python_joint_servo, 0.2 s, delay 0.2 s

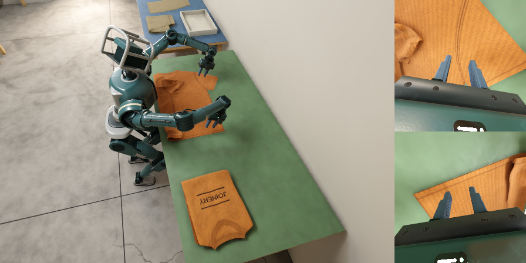R joints 115 30 -123 78 -54 91 -57, 482 -204 868, -31 -3 -95, -95 -8 31, 38. L joints 113 37 -125 70 123 -95 118, 501 297 868, -32 -2 -95, 95 7 -32, 38. Torso joints 250. Base. Camera 249 -1042 1943, 11 59 -80, 99 -13 3
right.servo_j([2.003, 0.522, -2.152, 1.370, -0.951, 1.584, -0.997])
right.gripper.move(0.038)
left.servo_j([1.980, 0.653, -2.180, 1.218, 2.146, -1.660, 2.055])
left.gripper.move(0.038)
torso.move(0.250)
base.move(0.000, 0.000, 0.000)

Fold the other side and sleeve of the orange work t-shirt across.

right.servo_j([1.995, 0.520, -2.147, 1.359, -0.973, 1.556, -1.007])
right.gripper.move(0.035)
left.servo_j([1.962, 0.640, -2.172, 1.178, 2.126, -1.637, 2.035])
